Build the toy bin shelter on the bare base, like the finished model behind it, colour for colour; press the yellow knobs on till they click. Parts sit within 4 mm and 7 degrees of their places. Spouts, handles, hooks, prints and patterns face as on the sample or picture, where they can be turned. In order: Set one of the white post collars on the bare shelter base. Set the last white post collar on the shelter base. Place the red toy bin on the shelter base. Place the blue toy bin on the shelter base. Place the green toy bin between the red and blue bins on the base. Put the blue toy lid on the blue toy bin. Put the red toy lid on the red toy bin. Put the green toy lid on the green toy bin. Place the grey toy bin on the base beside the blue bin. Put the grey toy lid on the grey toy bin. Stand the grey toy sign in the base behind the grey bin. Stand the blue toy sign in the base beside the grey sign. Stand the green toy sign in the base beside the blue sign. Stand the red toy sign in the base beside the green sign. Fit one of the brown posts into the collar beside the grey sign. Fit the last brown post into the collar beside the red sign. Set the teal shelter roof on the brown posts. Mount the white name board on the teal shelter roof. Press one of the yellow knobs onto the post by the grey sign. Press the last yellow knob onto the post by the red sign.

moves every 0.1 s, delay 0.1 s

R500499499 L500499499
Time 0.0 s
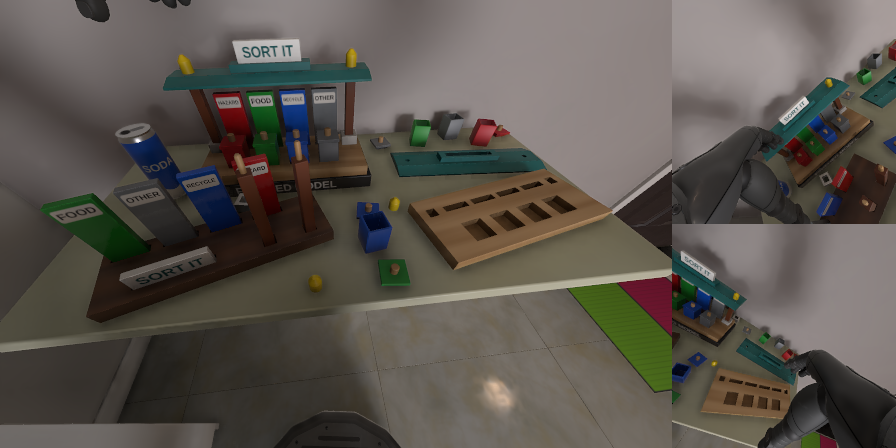C548 R564497299500600500504500600096t515488623i521606624m504606625r487607622l472604602e611502243 L457504320500600500496500400096t515512623i521394624m504394625r487393622l472396602e398500264

R500496498 L500496498
R499490496501500500500e499497507 L499489496501500500500e502500507
R499481495e498491509 L499481495e503496510
R499475495e498484507 L500475495e505490509
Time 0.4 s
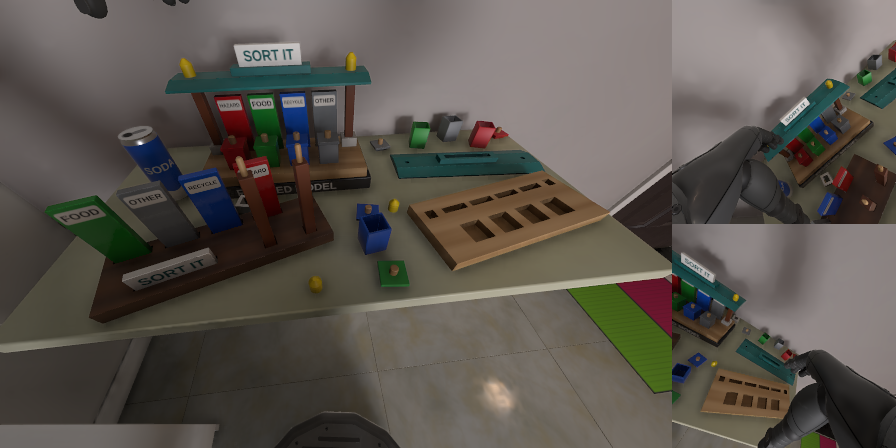C547 R564497300500600501504499600096t515488623i521606624m504606625r487607622l472604602e610504246 L456503321500600501496501400096t515512623i521394624m504394625r487393622l472396602e399503268

R499471496e496479505 L500472496e508485507
R500470498e494477504 L499470498e509482505
R500472500e495477502 L499472500500500500500e508482503
R500476500e497478499 L500476501e506482501
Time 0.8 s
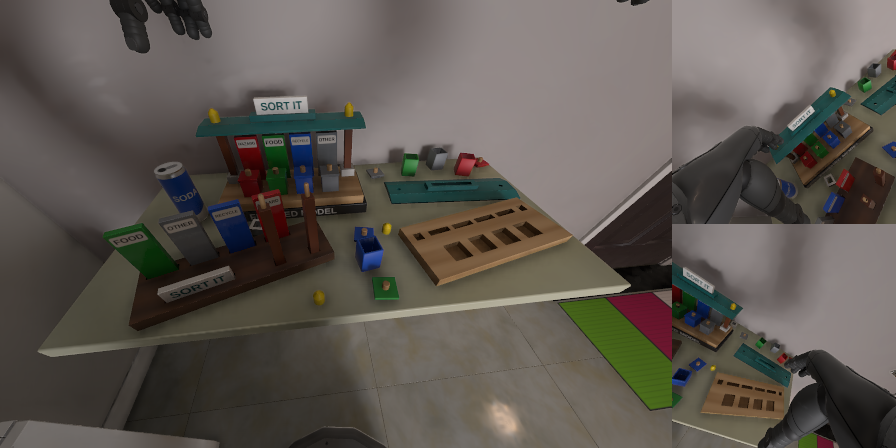C543 R564499308500600501504499600096t515488623i521606624m504606625r487607622l472604602e609508257 L457506329500600501496501400096t515512623i521394624m504394625r487393622l472396602e403510279

R499477500e498479498 L500478500e505482500
R499477499501500500500e497479499 L500477499e506482500
R499478499e498480498 L500478499e505483500
R500478500e498480498 L499478500e505483500
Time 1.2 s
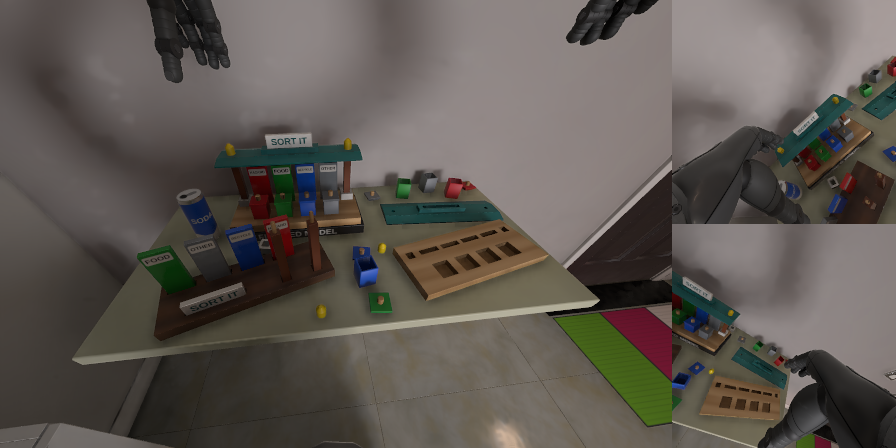C540 R564502315500600501504499600096t515488623i521606624m504606625r487607622l472604602e608512263 L457509337500600501496501400096t515512623i521394624m504394625r487393622l472396602e405514286

R500478501500500500500e497479499 L499479501e505484500
R499479501e497480500 L500479501e506484501
R499479501e497480500 L500479501e507485502
R500480501499500500500e497481500 L499480501e507487503
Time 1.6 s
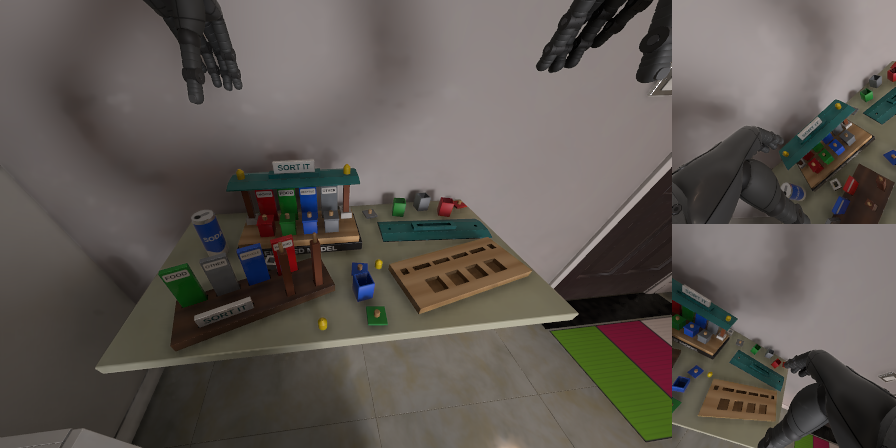C537 R565505322500600501504499600096t515488623i521606624m504606625r487607622l472604602e607515269 L458512344500600501496501400096t515512623i521394624m504394625r487393622l472396602e408519293

R500484501e499484500 L499485501499500500500e506491504
R499492501e500491502 L500493501e505496505
R499498501e501498502 Le503500503
Re500501502
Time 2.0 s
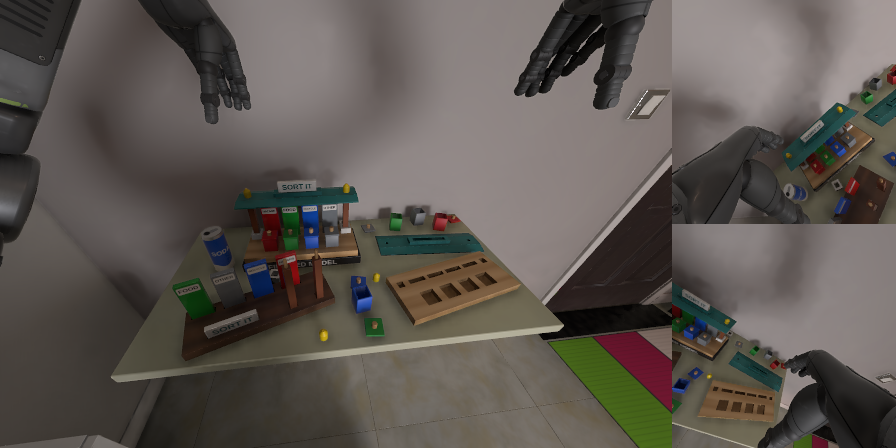C535 R565509327500600500504500600096t515488623i521606624m504606625r487607622l472604602e607518273 L458516348500600500496500400096t515512623i521394624m504394625r487393622l472396602e410524298

L499499499
hold
hold
B500499501
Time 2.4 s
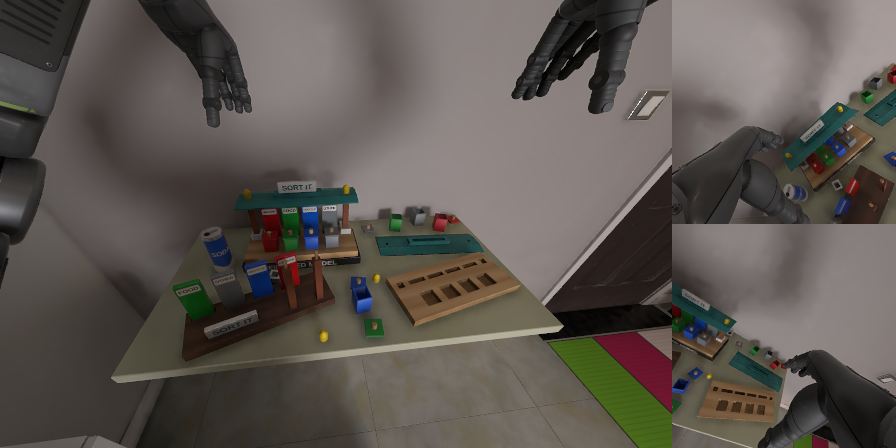C535 R565509327500600500504500600096t515488623i521606624m504606625r487607622l472604602e607518273 L458516348500600500496500400096t515512623i521394624m504394625r487393622l472396602e410525298

B504492510
B510480526
B517466544
B522457556
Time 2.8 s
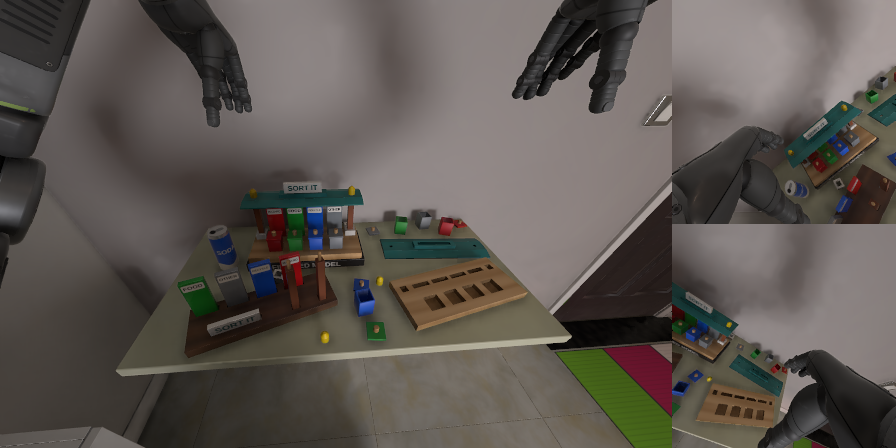C535 R565508327500600500504500600096t515488623i521606624m504606625r487607622l472604602e610518274 L458516348501600500496500400096t515512623i521394624m504394625r487393622l472396602e412525299

B526451564
B526451563
B523456558
B517467544
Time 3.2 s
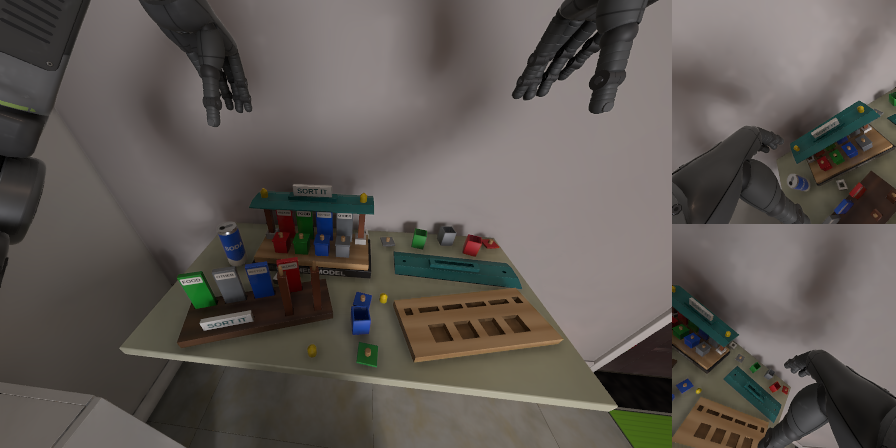C535 R565509327499600500504500600096t515488623i521606624m504606625r487607622l472604602e605518273 L458516348500600500496500400096t515512623i521394624m504394625r487393622l472396602e408524298

B511479528
hold
hold
hold
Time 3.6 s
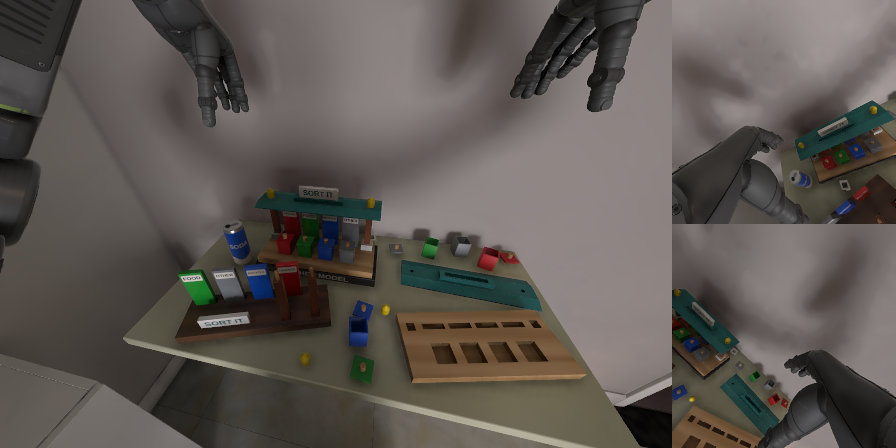C536 R564508326500600500504500600096t515488623i521606624m504606625r487607622l472604602e606517272 L457516348500600500496500400096t515512623i521394624m504394625r487393622l472396602e408525297

hold
hold
R504501502
hold
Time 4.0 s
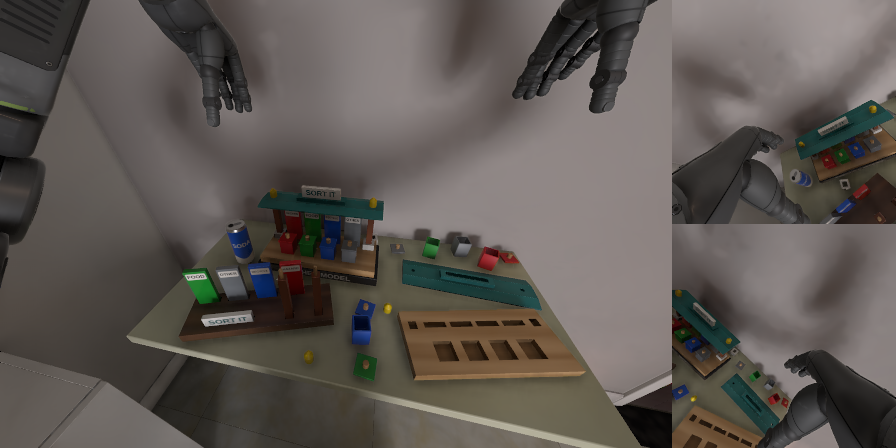C535 R565509327499600500504500600096t515488623i521606624m504606625r487607622l472604602e607518273 L458516348500600500496500400096t515512623i521394624m504394625r487393622l472396602e410524298

hold
hold
R498499498 L499499498
R499500500500500501500
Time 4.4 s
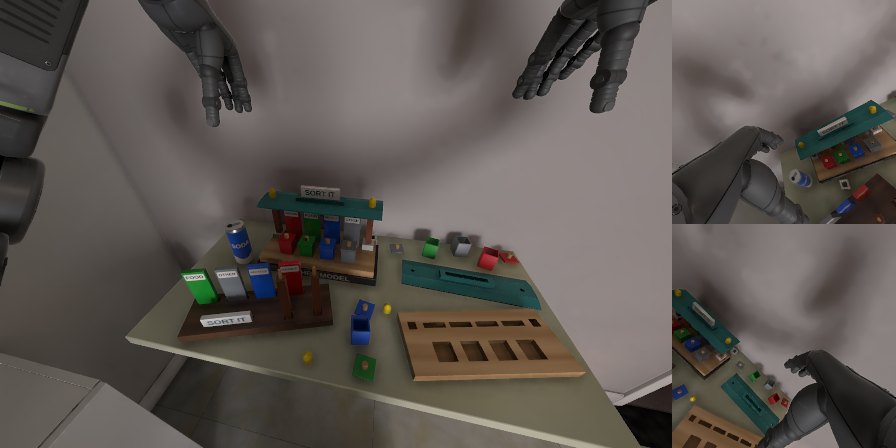C535 R565509326500600500504500600096t515488623i521606624m504606625r487607622l472604602e607518273 L458516348500600500496500400096t515512623i521394624m504394625r487393622l472396602e410524298

R497501501500499502500
R494503500499498504500
R489504500499497506500e503502498 L499499499
R486506500499496508500e505502496
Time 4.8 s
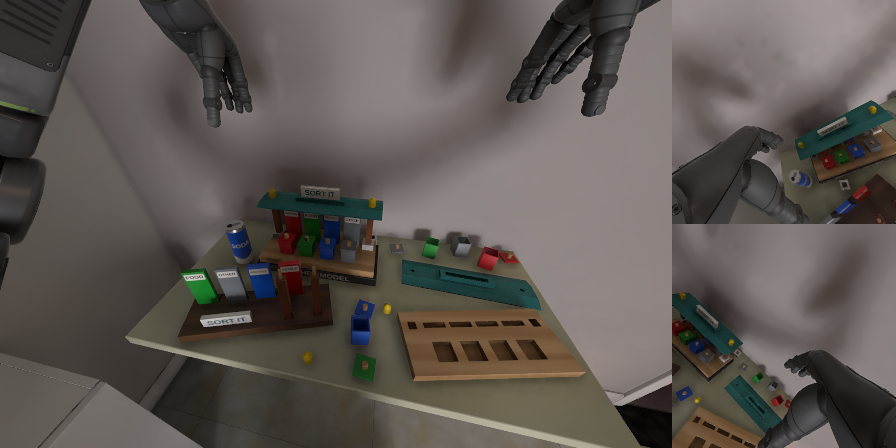C535 R563510327496600499502501600096t515488623i521606624m504606625r487607622l472604602e607519273 L458516348500600500496500400096t515512623i521394624m504394625r487393622l472396602e410525298

R483507499499495510500e506504496
R479509498497494513500e507507497
R476509497496494516500e508508497
R474508495495494519500e509509496
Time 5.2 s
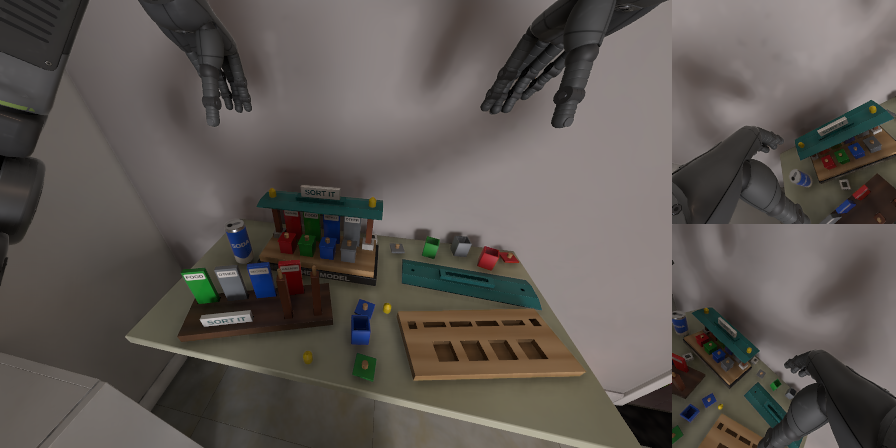C535 R554514327478597494494504600096t515488623i521606624m504606625r487607622l472604602e610521271 L458516348500600500496500400096t515512623i521394624m504394625r487393622l472396602e410524298

R472508493493495522500e510510495
R470507491491495525500e511512495
R469503488489496528500e511512495
R469499486486496530500e512513493
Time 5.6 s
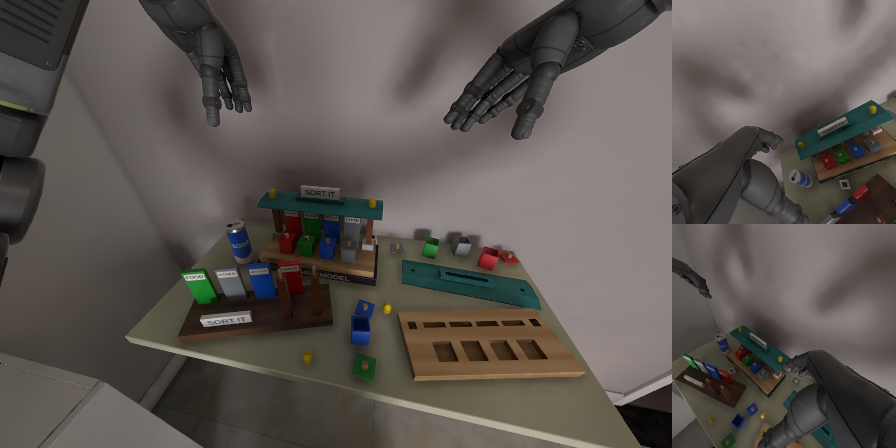C535 R543516324452586484485510598096t515488623i521606624m504606625r487607622l472604602e613524270 L458516348500600500496500400096t515512623i521394624m504394625r487393622l472396602e410525298

R470494485483498533500e512513492
R473488486479500535500e512513491
R478483488476502537500e513515490
R485478493472503539500e513515489
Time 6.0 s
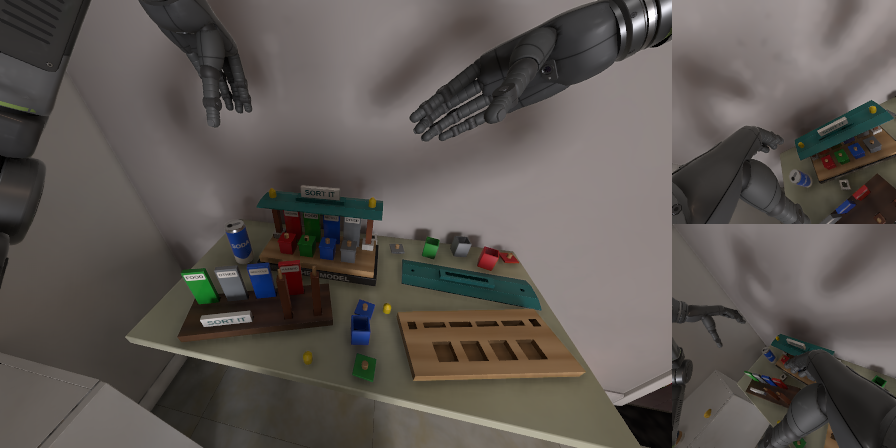C535 R529511318417543464474527593096t515488623i521606624m504606625r487607622l472604602e619531266 L458516348500600500496500400096t515512623i521394624m504394625r487393622l472396602e410525298

R493474499469505541500e513516488
R502472507465508542500e513515486
R511473516462510542500e513517486
R520474525459511542500e511515487
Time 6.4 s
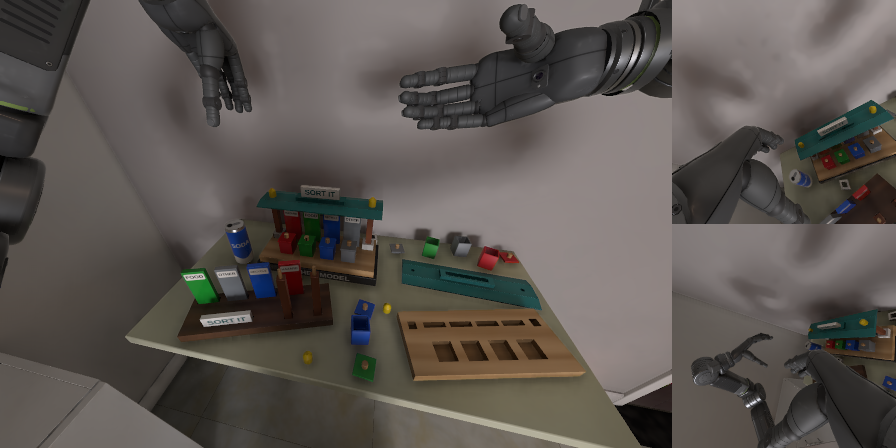C535 R529498321409473469460548578096t515488623i521606624m504606625r487607622l472604602e624537261 L458516348500600500496500400096t515512623i521394624m504394625r487393622l472396602e410525298

R526471533459511543500e508513491
R526462536462510543500e502506499
R524453535466509543500
R522454533468507541500
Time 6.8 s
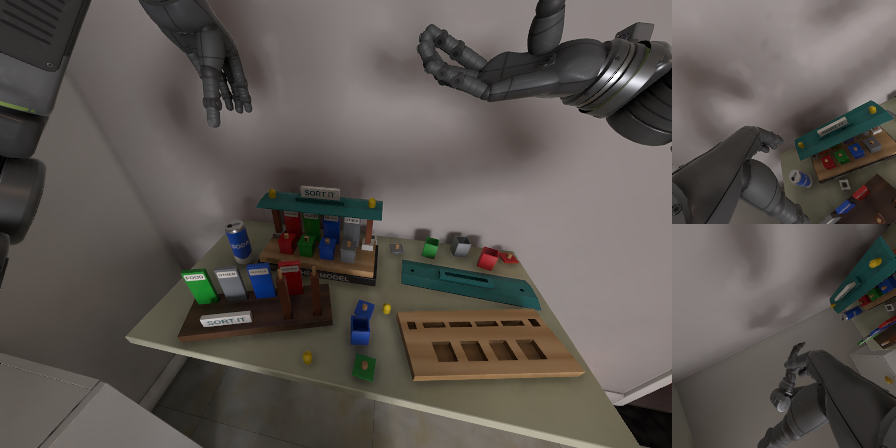C535 R539484335436424505440554559096t515488623i521606624m504606625r487607622l472604602e626540259 L458516348500600500496500400096t515512623i521394624m504394625r487393622l472396602e410525298

R523463532467506540500
R523477532465505539500
R521491531464503537500e491499515
R517504529463502535500e490501517
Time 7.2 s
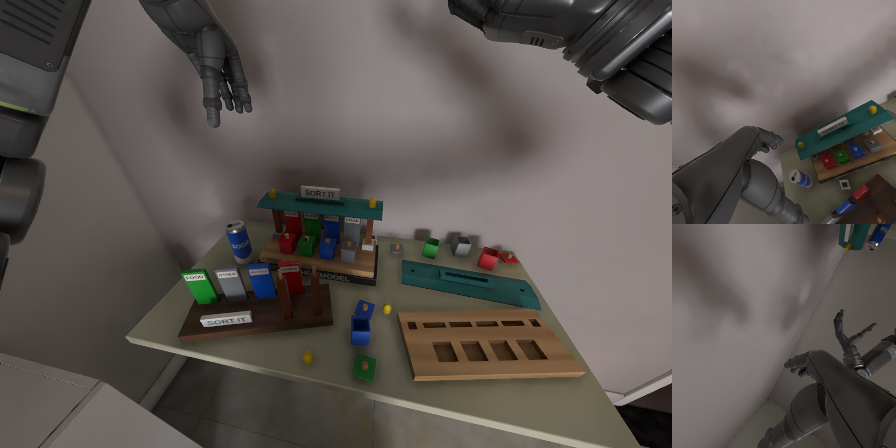C535 R552471352491416553415535540096t515488623i521606624m504606625r487607622l472604602e623539265 L458516348500600500496500400096t515512623i521394624m504394625r487393622l472396602e410525298

R512516526461501533500e491501515
R507525520461501530500e491500514
R501533514461500527500e491500513
R496538507462500524500e492501512
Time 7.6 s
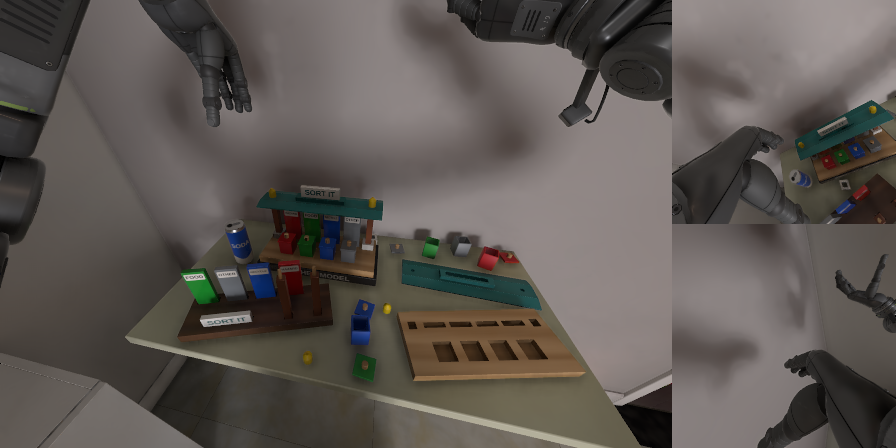C535 R557480362519452586406515529096t515488623i521606624m504606625r487607622l472604602e620539269 L458516348500600500496500400096t515512623i521394624m504394625r487393622l472396602e410525298

R495545501461500523500e493501510
R500555497460502523500e497505506
R509568494457505524500e502510501
R518577491456508525500e506515497
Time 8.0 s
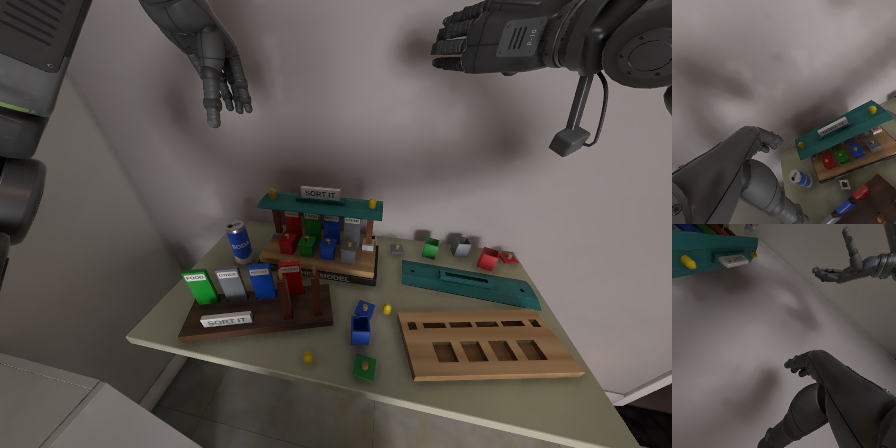C535 R557503363526511596404498527096t515488623i521606624m504606625r487607622l472604602e618540273 L458516348500600500496500400096t515512623i521394624m504394625r487393622l472396602e410525298

R522574486458511524500e509516493
R521569481461513521500e509514491
R518559477465514518500e508514492
R514550476469513515500
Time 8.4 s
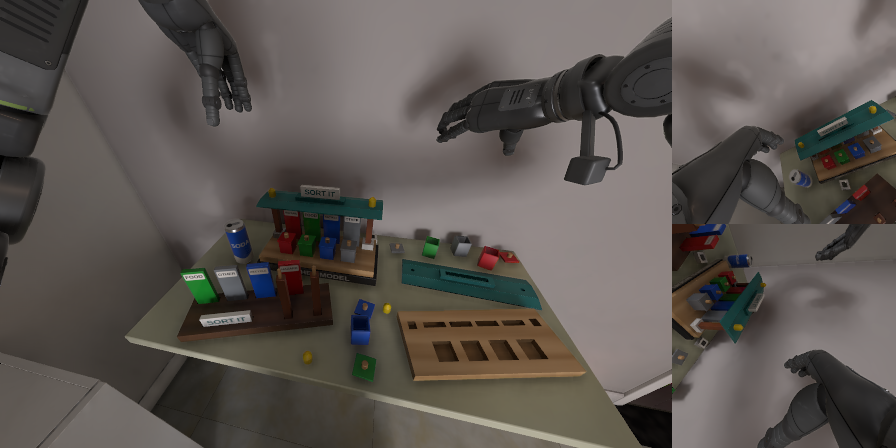C535 R565535356526568569412487546096t515488623i521606624m504606625r487607622l472604602e621546270 L458516348500600500496500400096t515512623i521394624m504394625r487393622l472396602e410525298

R512543476472512512500
R510533477476511510500
R508527478480510508500
R506521481484508506500
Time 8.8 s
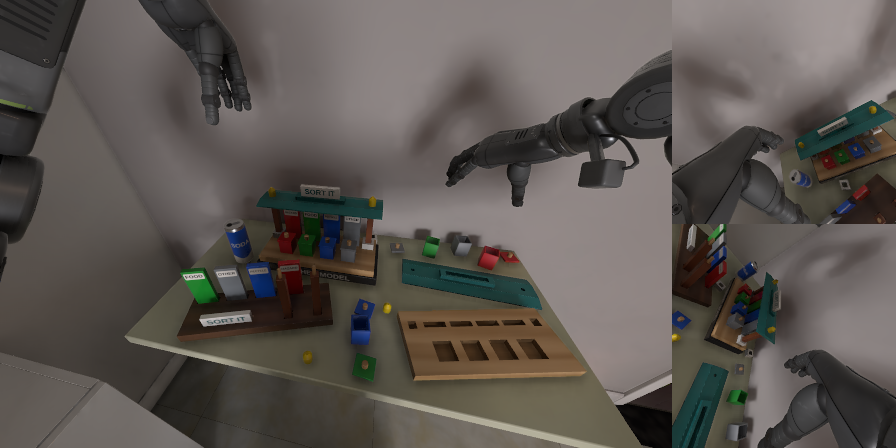C536 R570554344520593532424494565096t515488623i521606624m504606625r487607622l472604602e624550266 L458515348500600500496500400096t515512623i521394624m504394625r487393622l472396602e410524298

R504515485487506504500
R502510489491504503500
R501505493495503502500
hold
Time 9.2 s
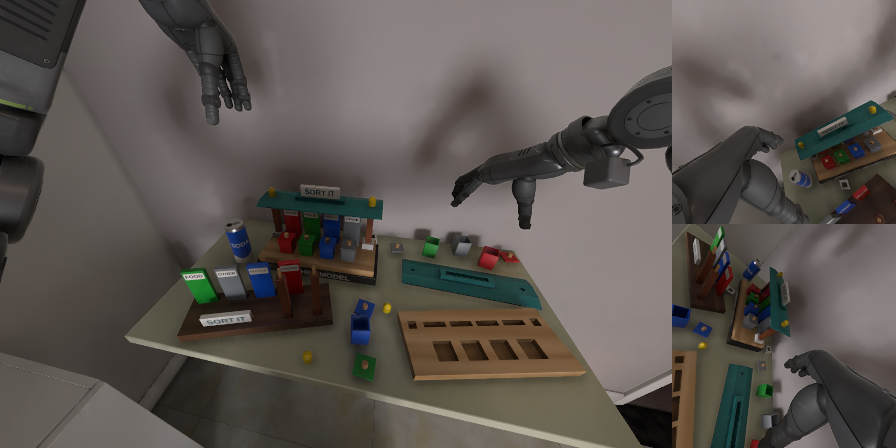C536 R571559339517597518429499570096t515488623i521606624m504606625r487607622l472604602e625551265 L458515348500600500496500400096t515512623i521394624m504394625r487393622l472396602e410524298

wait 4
R498497499
R498497498
hold
hold
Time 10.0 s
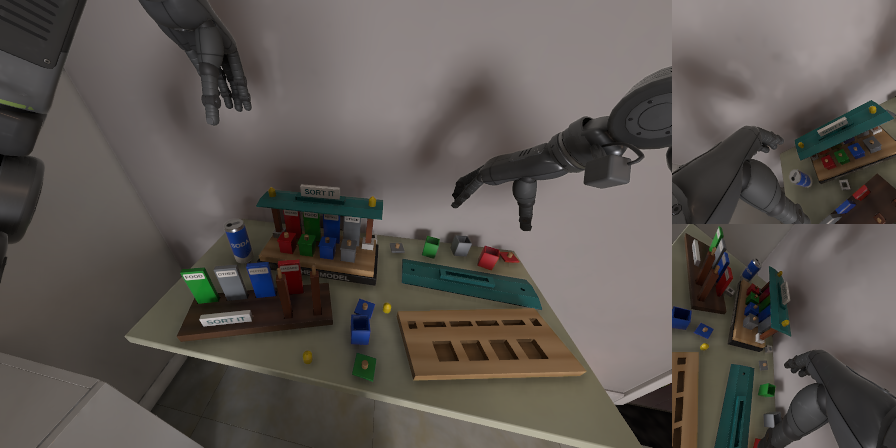C536 R571559339517597517429499570096t515488623i521606624m504606625r487607622l472604602e625551265 L458515348500600500496500400096t515512623i521394624m504394625r487393622l472396602e410524298

hold
Rm500499500
Ri498500500m500485500r500492501l500499501
Ri496500500m500453485r500462496l502480507
Ri495500500m501446465r502438471l505448498
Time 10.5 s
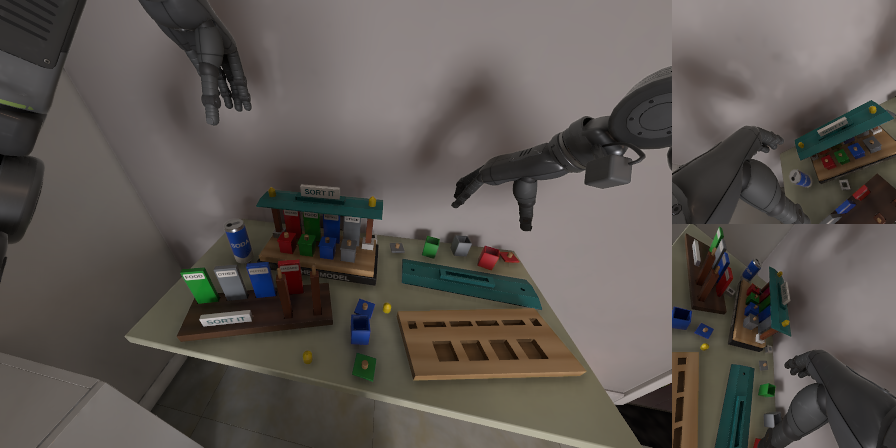C536 R571559338517597518429499570092t515488623i519606624m504584623r487591623l472598605e625551265 L458515348500600500496500400096t515512623i521394624m504394625r487393622l472396602e410524298

Rm502460454r502448450l507438471
Ri498500500m502484466r503476452l505461452
Rl502488465
Rm501499495l500501484
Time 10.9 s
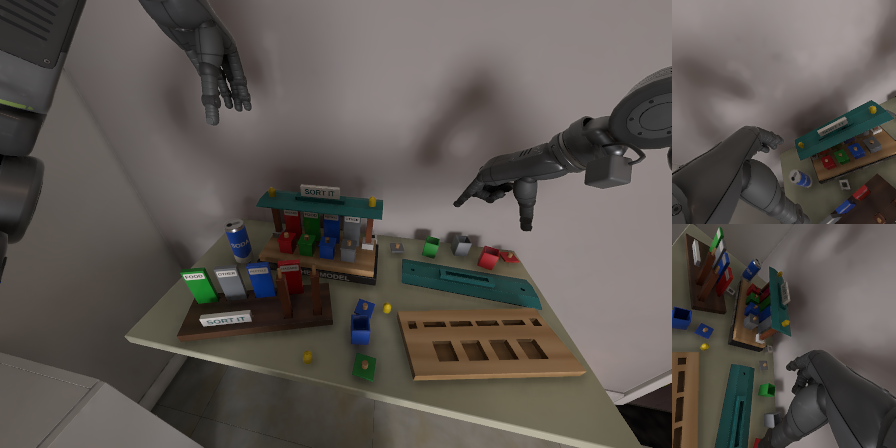C536 R571559338517597518429499570072t515488623i515605624m506544576r490540568l479538565e625551265 L458515348500600500496500400096t515512623i521394624m504394625r487393622l472396602e410524298

Rr500500498
Rl500501497 Lm500501500
Li498500500m500515500r500508501l500501501
Li496500500m500547485r500538496l502520507
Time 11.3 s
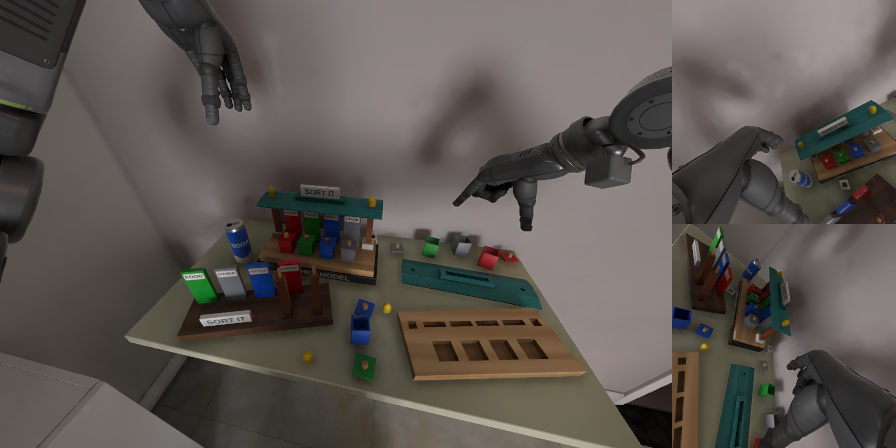C536 R571559338517597517429499570072t515488623i515606624m507544575r490540566l478539560e625551265 L458515348500600500496500400096t515512623i521394624m504398625r488395622l472396602e410524298

Li495500500m501554465r502562471l505552498
Lm502540454r502552451l507562471
Li498500500m502516466r503524452l505539452
Ll502512465
